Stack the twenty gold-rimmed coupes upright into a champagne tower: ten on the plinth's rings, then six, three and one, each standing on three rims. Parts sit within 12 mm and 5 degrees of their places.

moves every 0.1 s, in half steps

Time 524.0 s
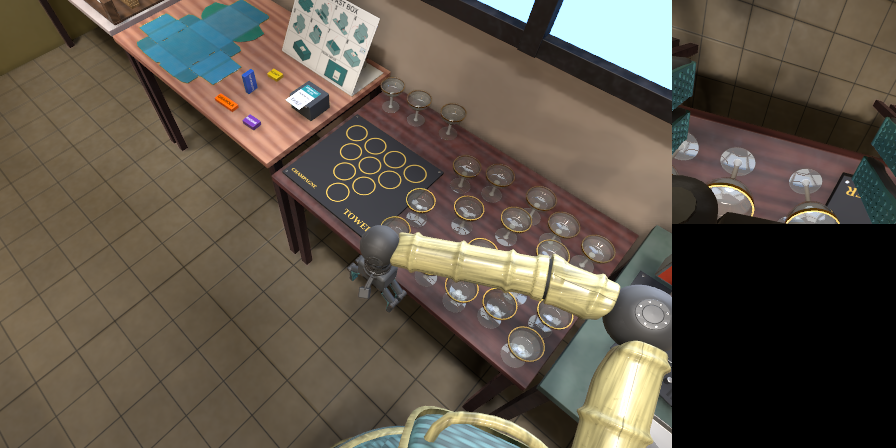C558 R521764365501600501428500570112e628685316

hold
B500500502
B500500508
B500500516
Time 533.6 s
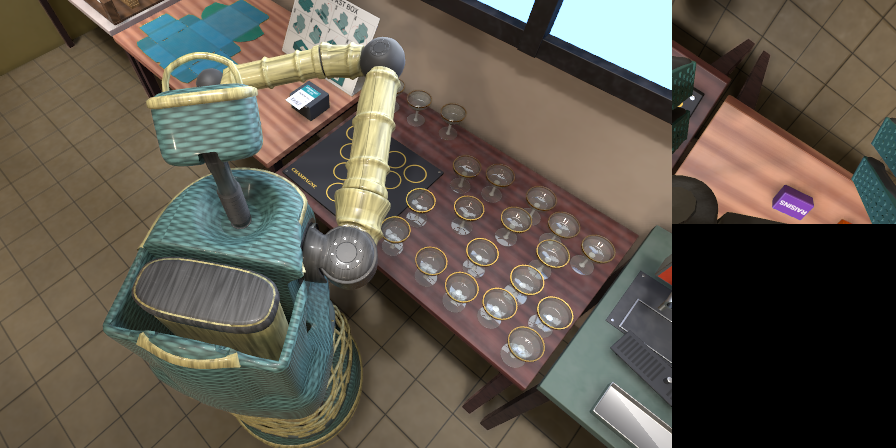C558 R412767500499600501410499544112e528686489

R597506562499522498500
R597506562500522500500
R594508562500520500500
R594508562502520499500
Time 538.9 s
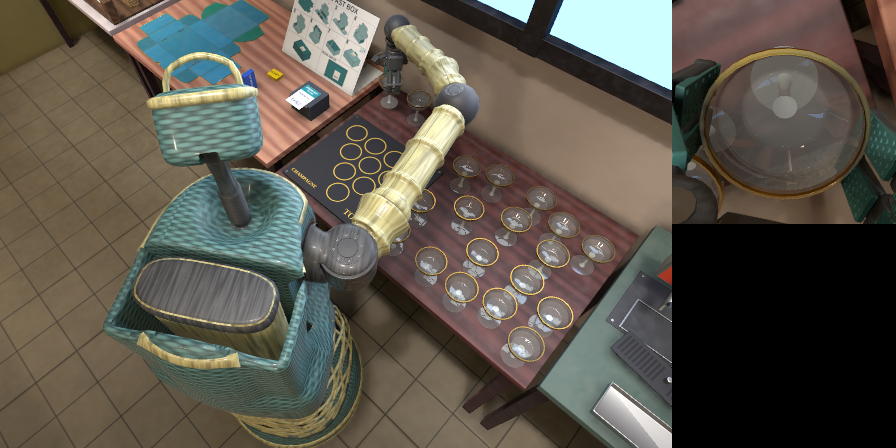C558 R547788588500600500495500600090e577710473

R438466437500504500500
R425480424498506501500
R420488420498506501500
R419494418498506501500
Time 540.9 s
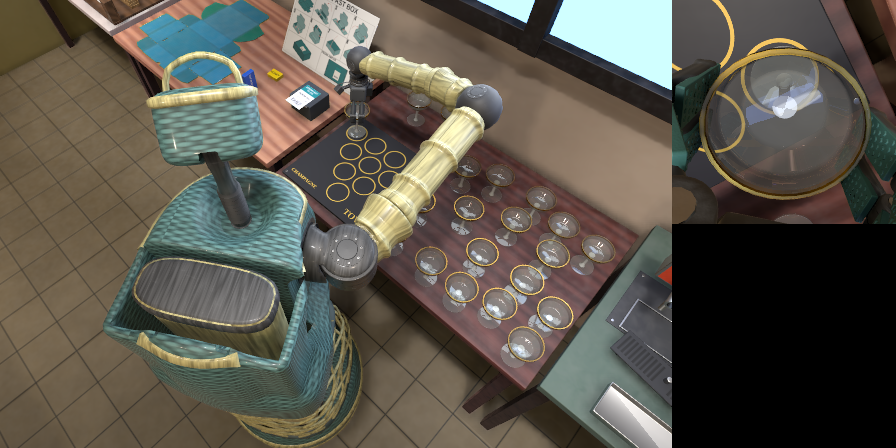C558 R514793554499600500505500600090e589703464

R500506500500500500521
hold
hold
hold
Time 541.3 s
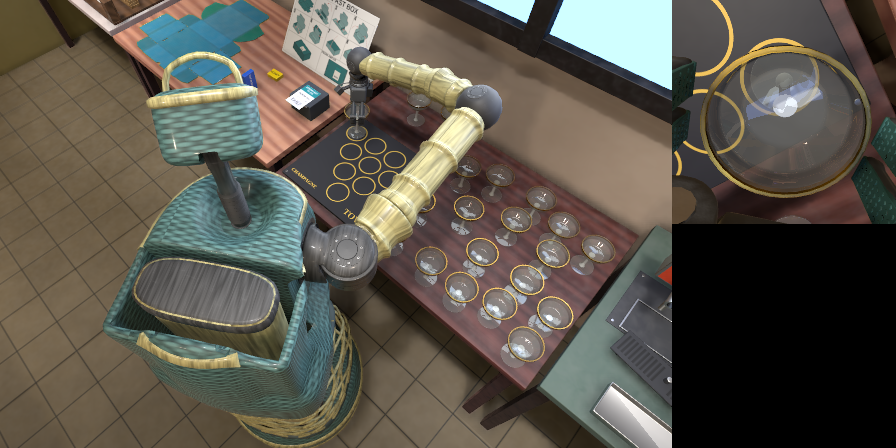C558 R514793554499600500505500600112e589704464

hold
hold
R499486498
R500470500
R510456503
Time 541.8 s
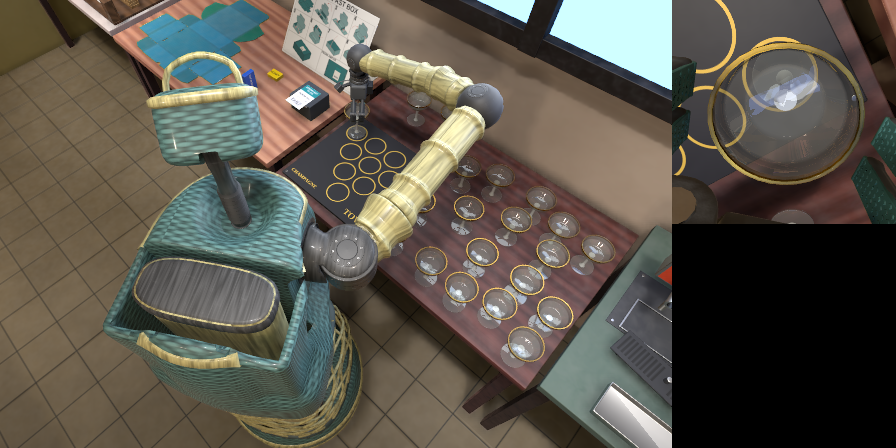C558 R514790554499600501505500600112e589702463

R525450506500498500500
R552458516
R581472524500496500500
R599486528500496500500
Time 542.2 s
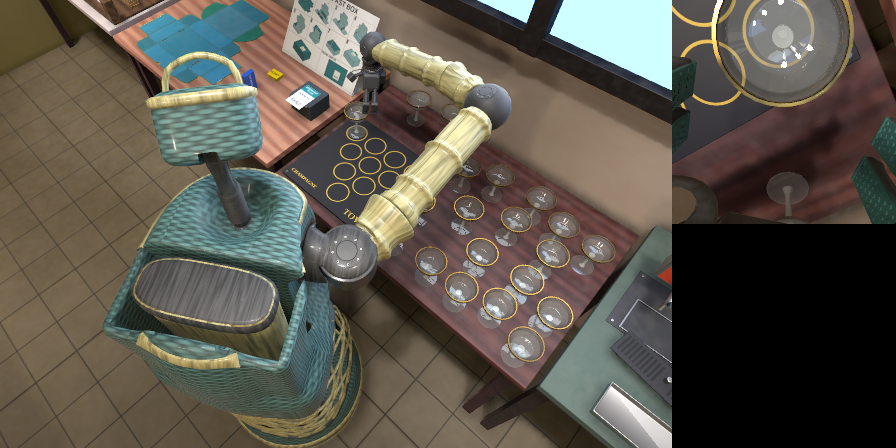C558 R528781558499600501503500600112e592699459

R606496531500494500500
R606502531499494498500e521520482
R606506531500494497500
R608508531502494499500
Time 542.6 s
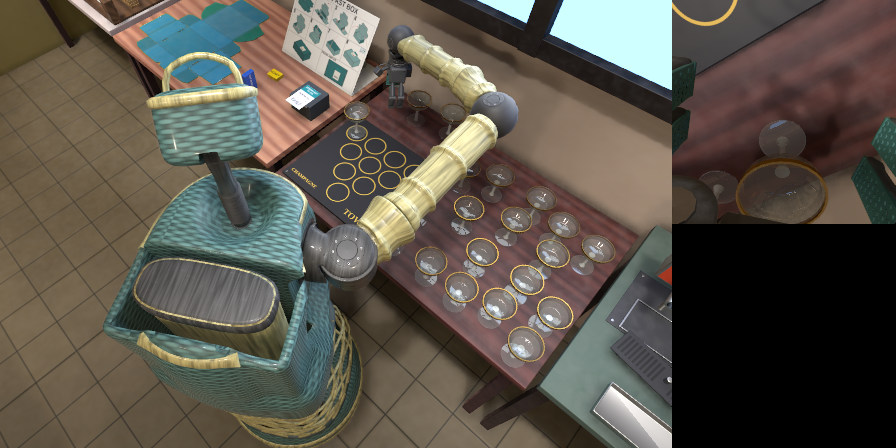C558 R551782565499600500499500600112e597703456

R609508528502496499500
R598510527500496497500
R582512523500496497500
R558514517
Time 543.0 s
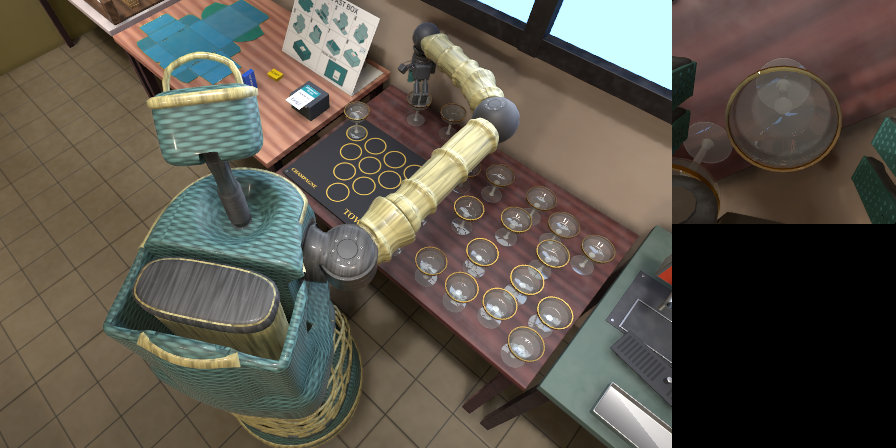C558 R571785570499600500496500600112e598706455

R536514511502498499500
R515508506
hold
hold
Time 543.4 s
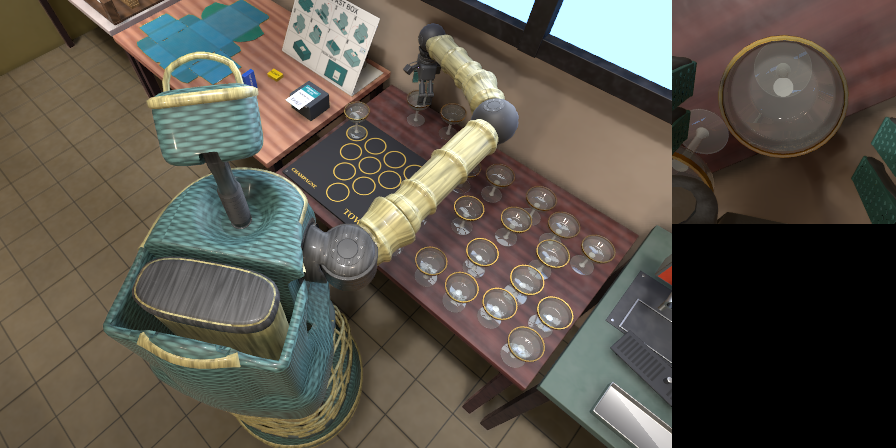C558 R574786572499600500495500600112e598707455

R496500501
R497502500
R496512498
R496526498
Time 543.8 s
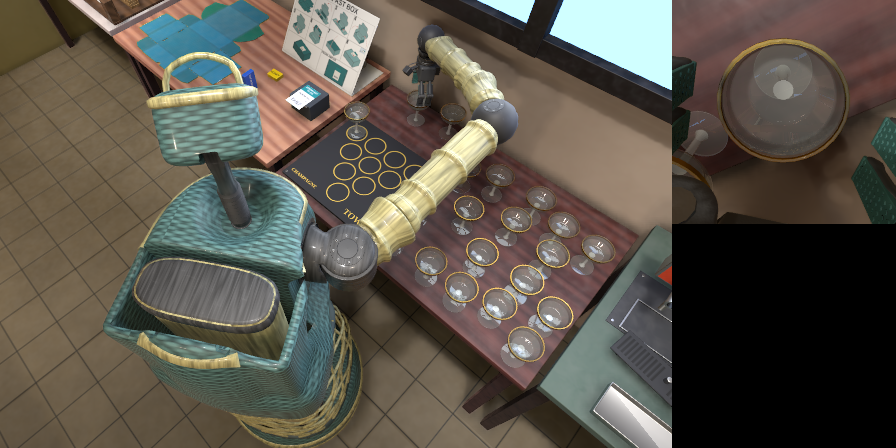C558 R573788571500600500495500600112e598708455

R496538498
R497544500
R499534498
R499520498
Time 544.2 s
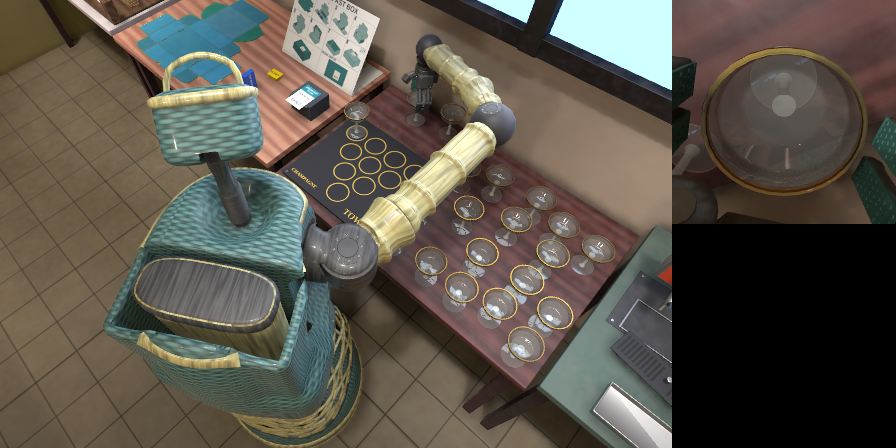C558 R573796571500600500495500600112e598711456

R497508500
R497502500
hold
R500498500499500498460
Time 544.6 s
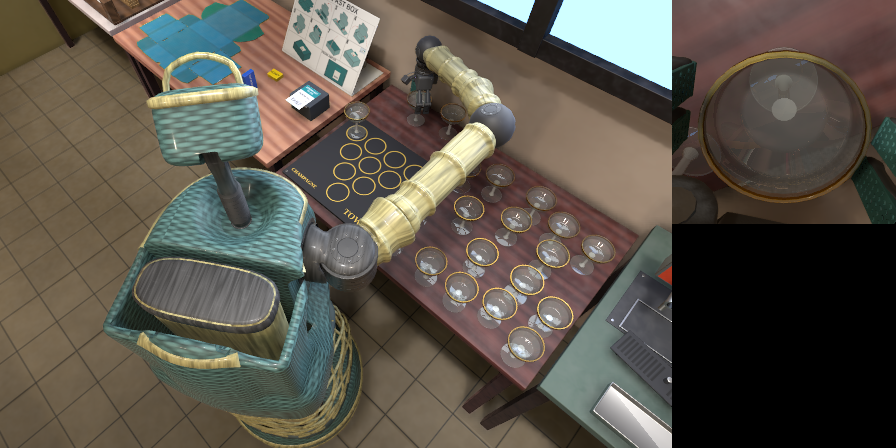C558 R573797571500600500495500600112e598712456

R500498500499500498460
R497500500500500500460
R499500498500500500460
R500502500500500500490
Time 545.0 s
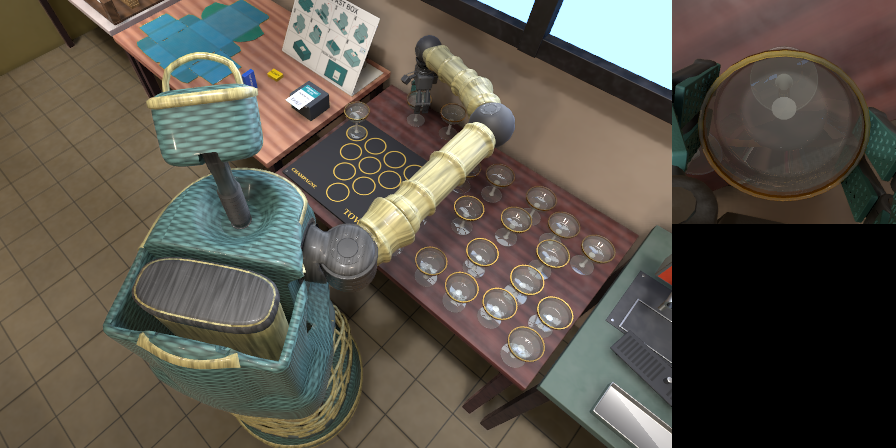C558 R573797571500600500495500600090e597712456

R500500500500500500490
R500494500500500500490
R499482498
R495466496
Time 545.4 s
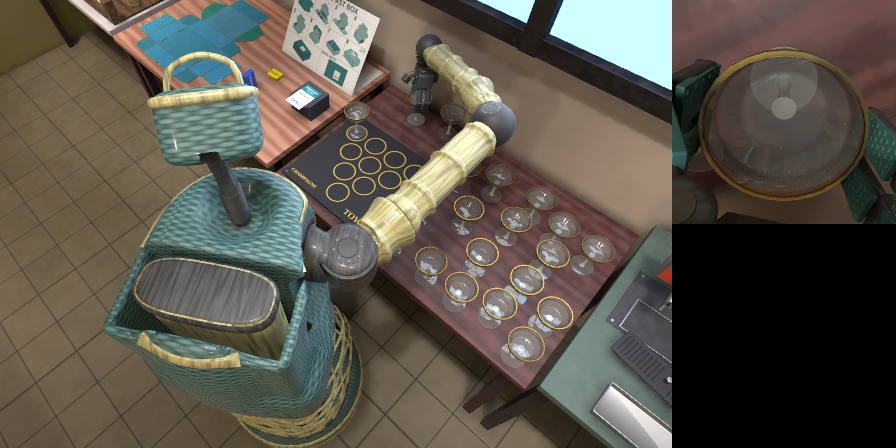C558 R573795571500600500495500600090e598711456

R487452492
R473448480500504500500
R452452463500510500500
R435464446500514500500
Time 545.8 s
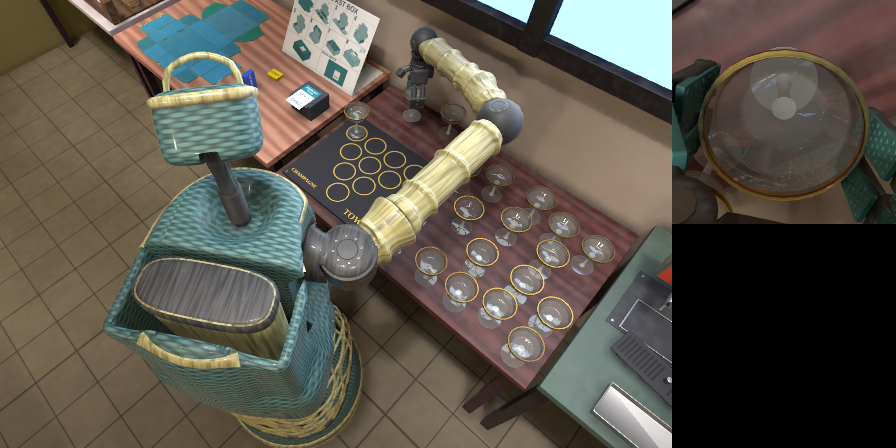C558 R566785565501600500500500600090e600705453

R426474438498520501500
R421482434498524501500e518482474
R418488434498524501500e514488479
R420492433498524501500
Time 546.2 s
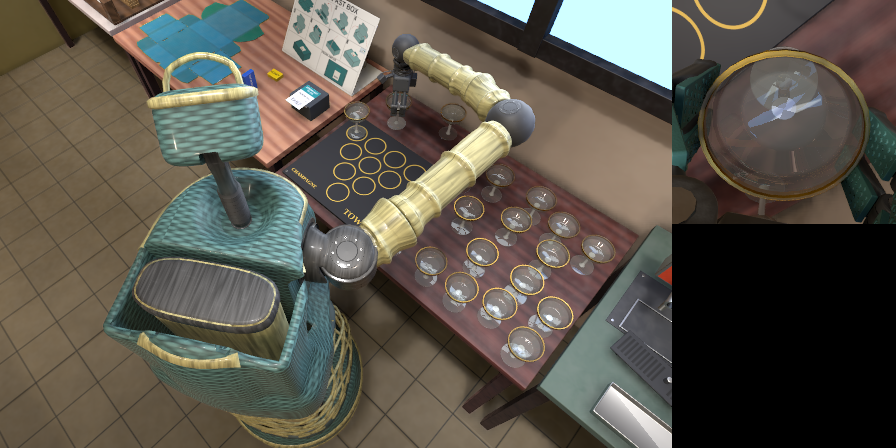C558 R549782551500600501516499599090e604701447

R420496433498524501500
R425504436498522501500
R432510446497520500500
R447516460497514500500
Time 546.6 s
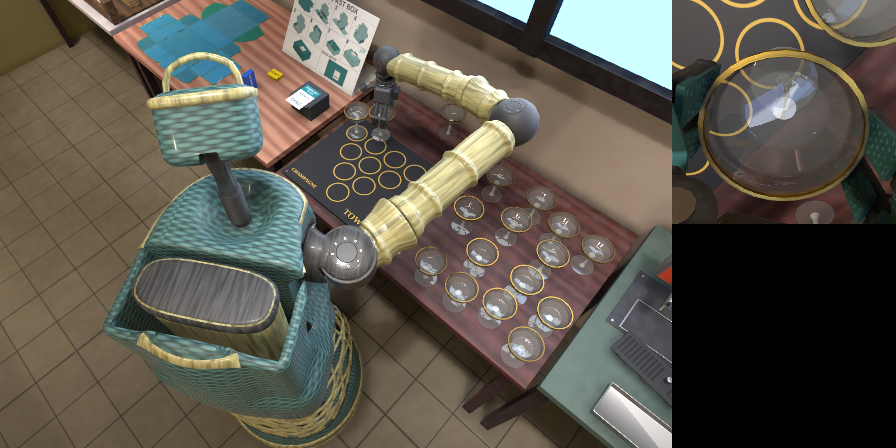C558 R536782540501600500530499595090e605698445

R468520477498508501500
R484518489
R495510496
hold
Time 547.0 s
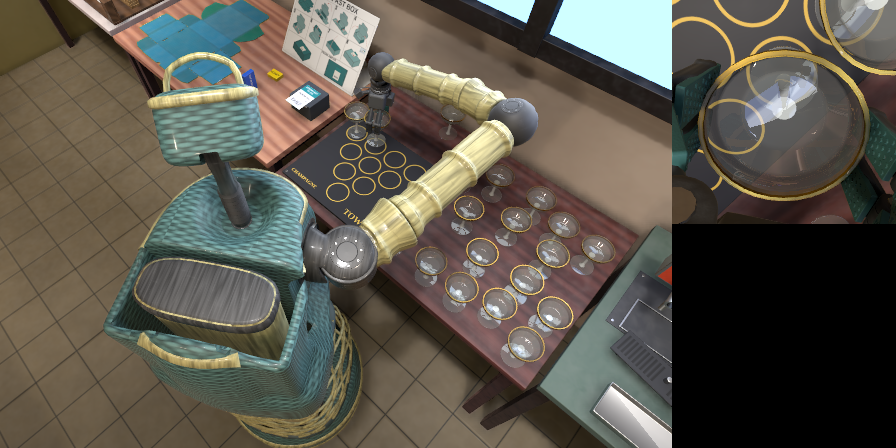C558 R531786536500600500534500594090e605698446

hold
hold
hold
R499506498
R499514498
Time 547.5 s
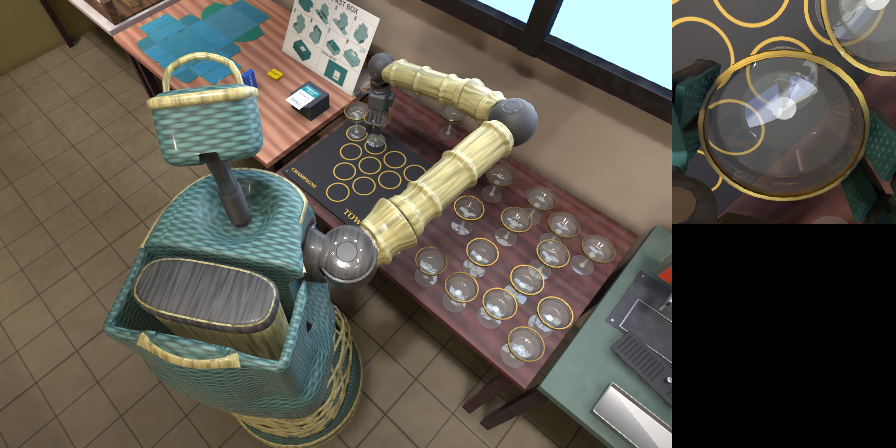C558 R531787536500600500534500594090e605699446

R499522498
R500526500
R500524500
R499518498
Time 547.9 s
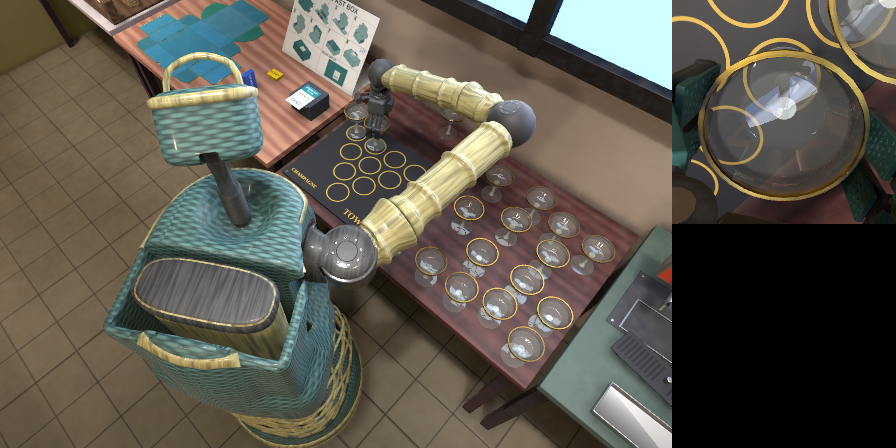C558 R531792536500600500534500594090e604701446

R499510498
R499506498500500500521
R500502500
hold
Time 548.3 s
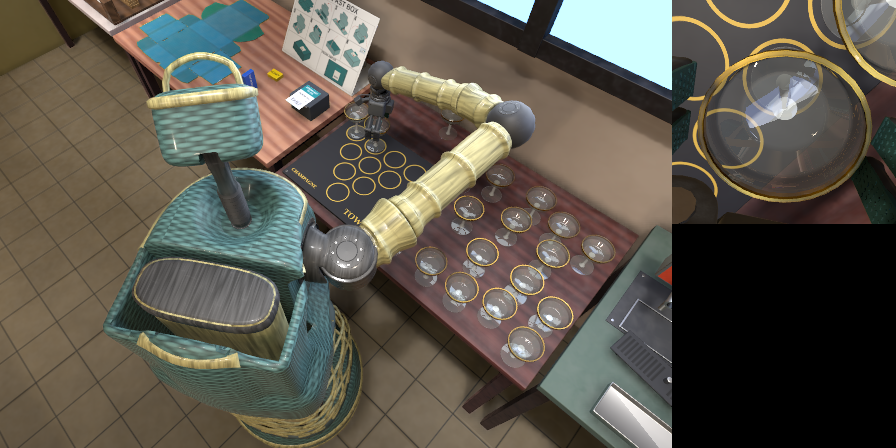C558 R531794536500600500534500594111e604702447

hold
hold
hold
R498486501e505500494
R500472500
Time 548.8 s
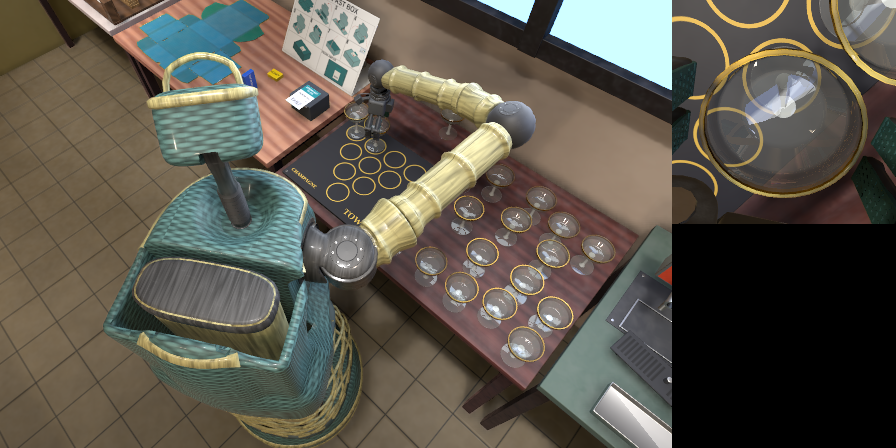C558 R531792536500600500534500594112e605702446

R506454501500500497500
R517444502499498496500
R538446507498488494500
R560456513498478494500
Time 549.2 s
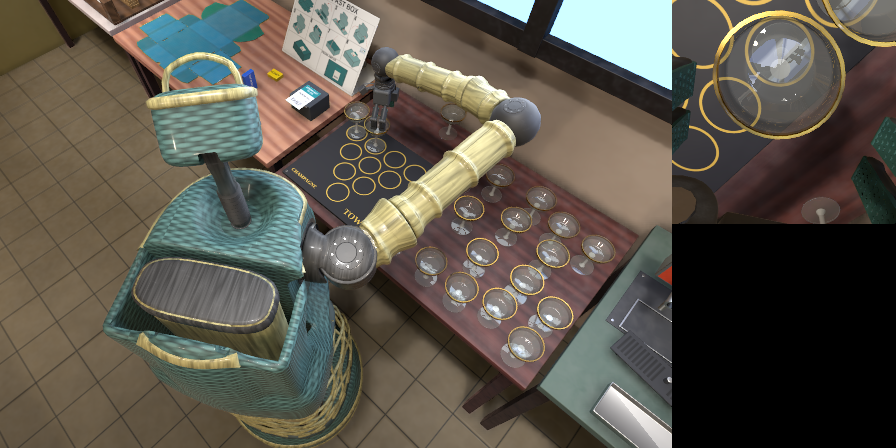C558 R536782537503600500530500595111e605697444

R572472516498470494500
R579484518498466494500
R580492517500464493500
R582498519500464493500
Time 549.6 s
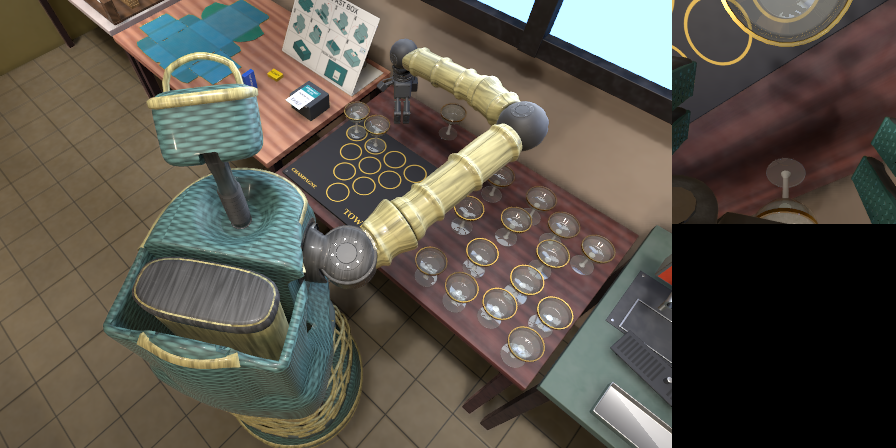C558 R554778541507600500503500600111e608696440

R580502517501466494500
R582506519502466493500e517516480
R582508516502466493500
R582508516502464493500
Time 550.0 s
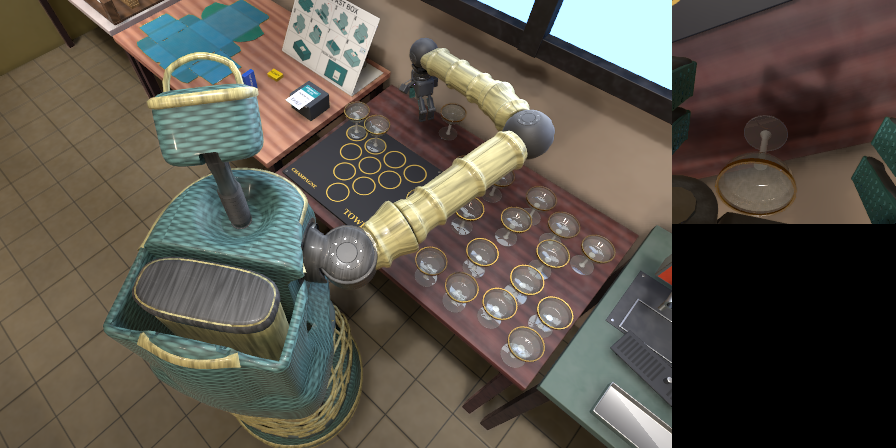C558 R572779545511599503477500597111e612699436

R580510517502464493500
R579510518504464492500
R579512518502464493500
R578512517504466495500
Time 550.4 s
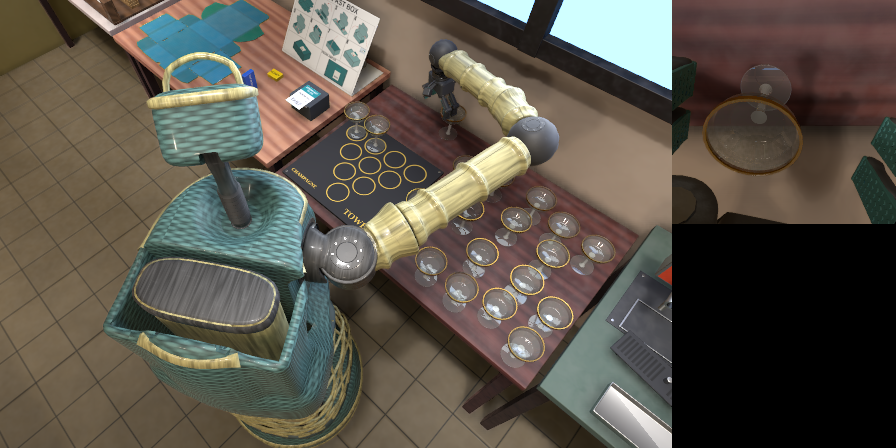C558 R590782549514599507452500588111e614701432

R575514516503468498500
R569514516502470499500
R550514513502480499500
R529514508502490499500
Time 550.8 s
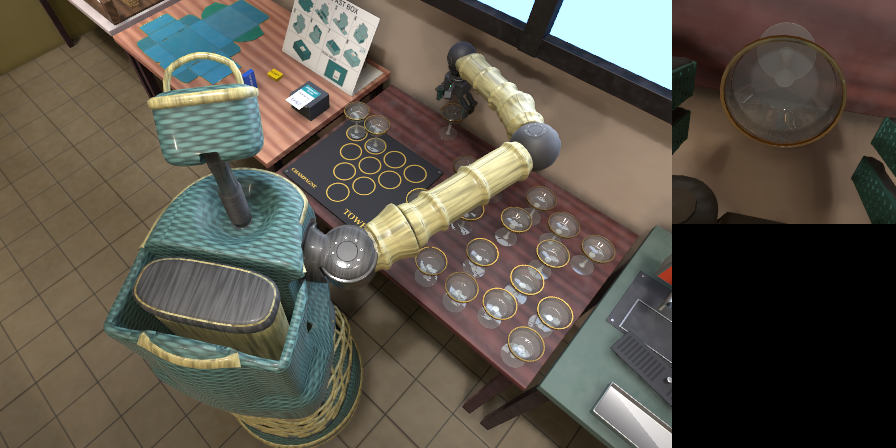C558 R602785552513599510437500578111e616704430

R511508502
R504502499
hold
hold
R497498500
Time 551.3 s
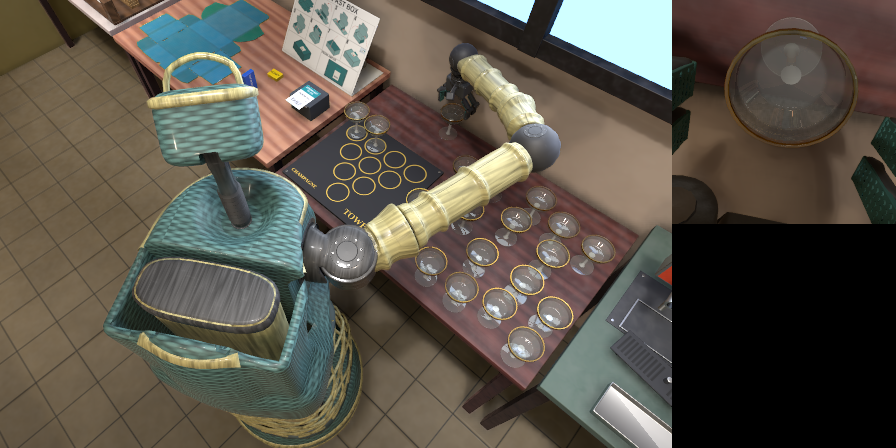C558 R604786553513599511436500577111e616704430

R496498501500498500500
R496506501
R497518502
R498532501
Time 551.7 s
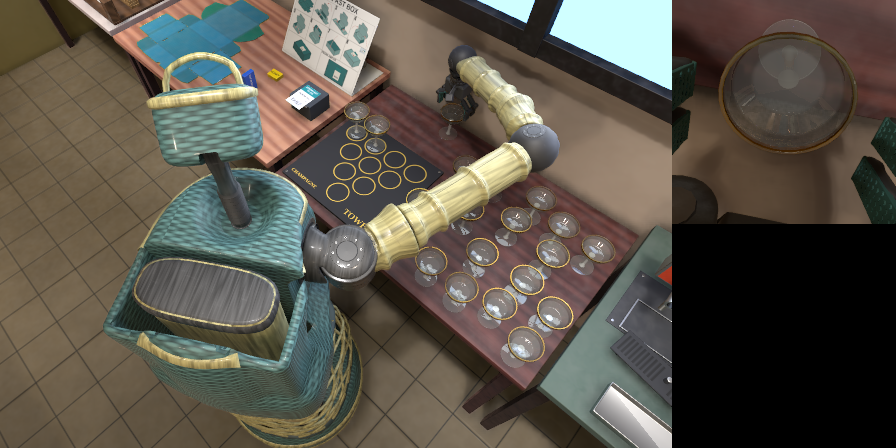C558 R603789553513599511435500576111e616705431

R498542501
R497540500
R497528500
R498512501e501514502
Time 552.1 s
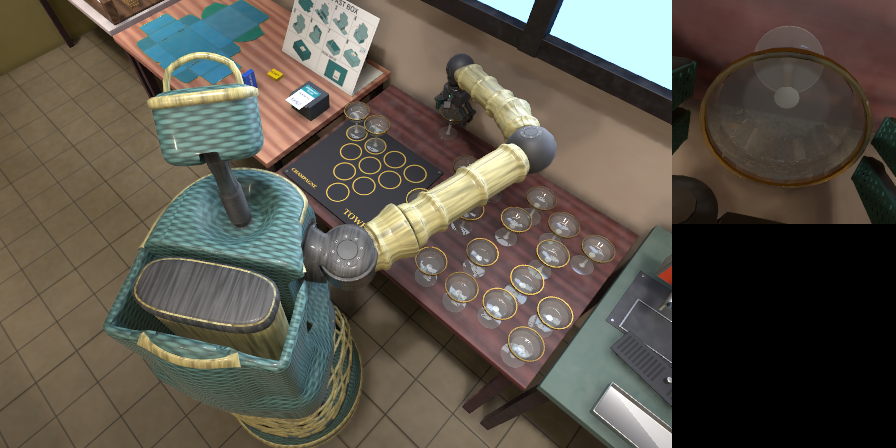C558 R603796553513599511435500576111e616708432

hold
R499500498
hold
R497498500499500498460
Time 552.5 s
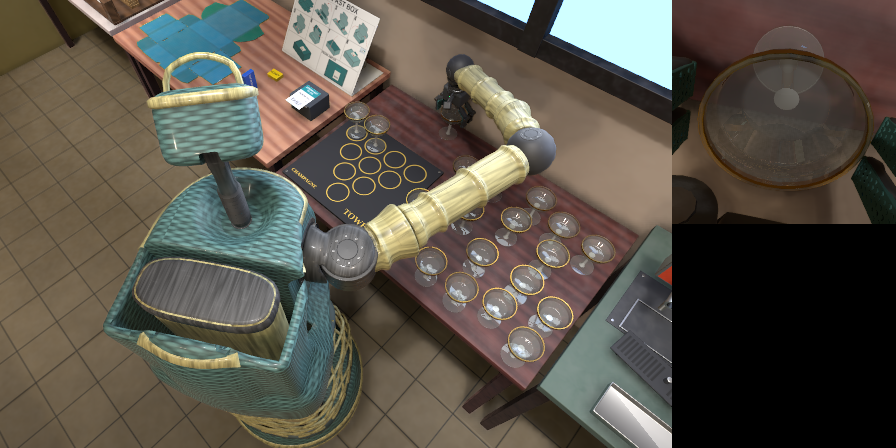C558 R603796553513599511435500576112e616709432

R498498501499500498460
R498500501500500500460
R499500498500500500460
R499502498500500500490
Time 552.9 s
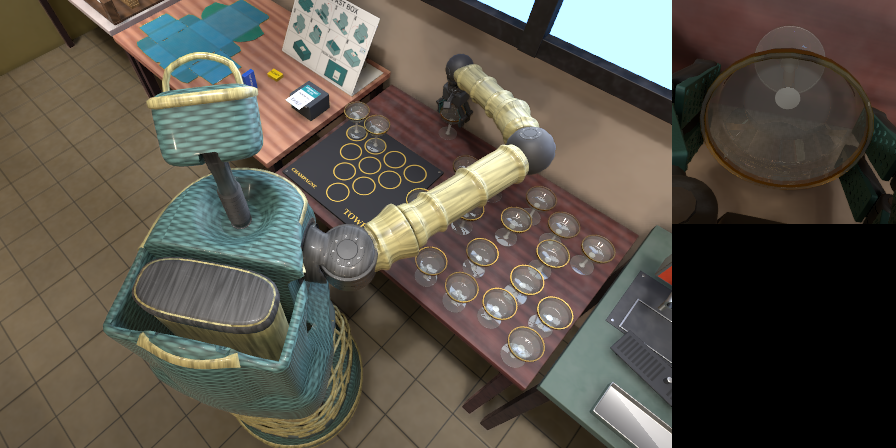C558 R603796553513599511435500576090e616709432

R500500500500500500490
R500494500500500500490
R500480500
R494458499
R488434497
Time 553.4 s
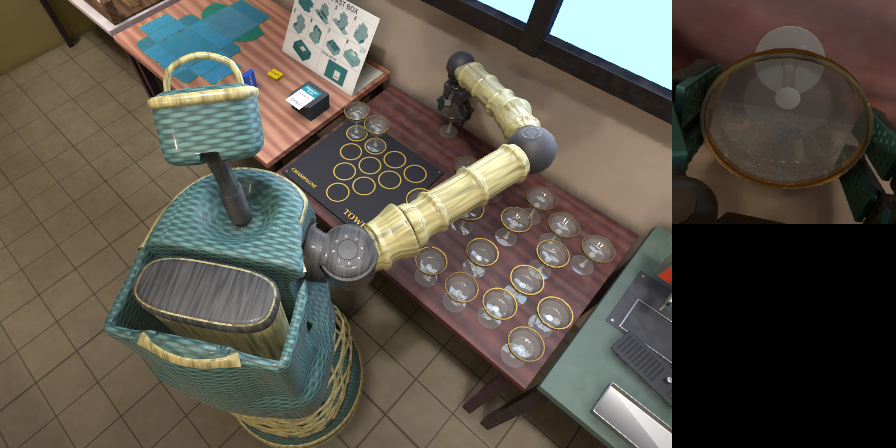C558 R603793553513599511435500576090e616707431

R472418493
R453412490
R435418486500498500500
R421426482
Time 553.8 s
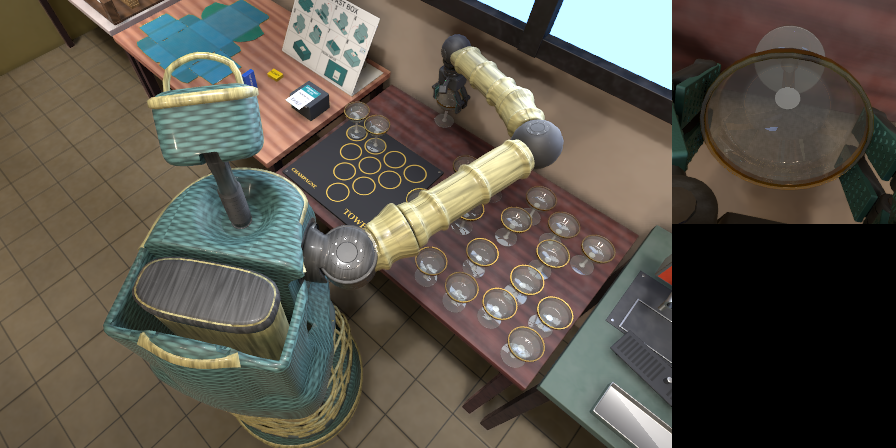C558 R594775551513598511435500576090e616700429

R413440478500498500500
R406448478
R402456479498498501500e490480510
R400460477
